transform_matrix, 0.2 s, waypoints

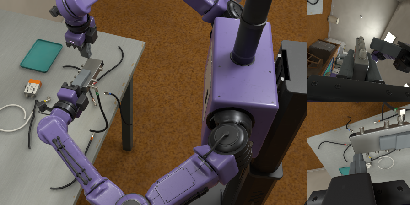R 507 -55 1150, -4 -14 -99, 28 95 -14, 0. L 495 9 1109, -24 -97 1, 13 -2 99, 24. Camera 231 833 2049, 4 -63 -78, -99 -11 4
right matrix: -0.960 0.279 -0.038 0.507 0.281 0.950 -0.135 -0.055 -0.002 -0.140 -0.990 1.150; gripper: 0.000
left matrix: 0.963 0.130 -0.237 0.495 -0.236 -0.022 -0.971 0.009 -0.132 0.991 0.009 1.109; gripper: 0.024

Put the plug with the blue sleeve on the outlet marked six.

right matrix: -0.958 0.285 -0.043 0.502 0.288 0.949 -0.131 -0.051 0.004 -0.138 -0.990 1.149
left matrix: 0.963 0.117 -0.241 0.495 -0.241 -0.016 -0.970 0.008 -0.117 0.993 0.013 1.110; gripper: 0.000
